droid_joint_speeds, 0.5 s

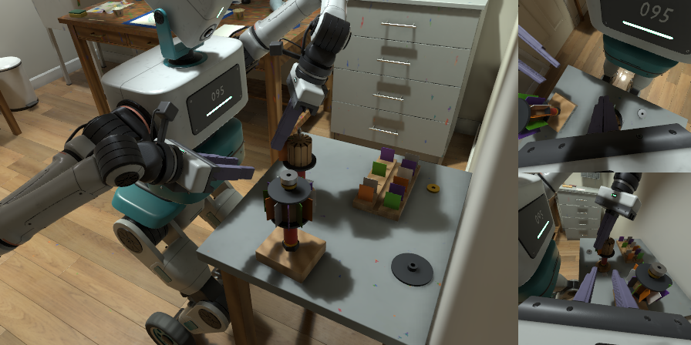R joints 145 97 -117 137 -44 62 -31, 306 -158 184, 21 81 -54, 97 -25 0, 36. L joints 130 19 -108 97 -28 78 -80, 310 -14 157, -35 -24 -91, -57 82 0, 0. Torso joints 200. Base. Camera 686 -653 652, -44 65 -61, 86 51 -7

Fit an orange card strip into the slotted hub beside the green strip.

[0.00, 0.00, 0.00, 0.00, 0.00, 0.00, 0.00, 0.72, 0.00, 0.00, 0.00, 0.00, 0.00, 0.00, 0.00, 0.88, 0.000, 0.000, 0.000, 0.000]
